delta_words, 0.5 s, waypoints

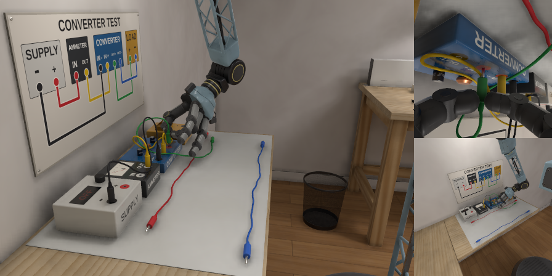R -107 339 943, -63 60 -49, 63 1 -78, 5, tips 0 -16 159, 30 95 176, 0 12 161, -30 94 177. Camera 408, 0 35 94, 100 0 0

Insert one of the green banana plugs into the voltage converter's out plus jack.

R down 4 close 5t500512492i500499500m500482489r500500500
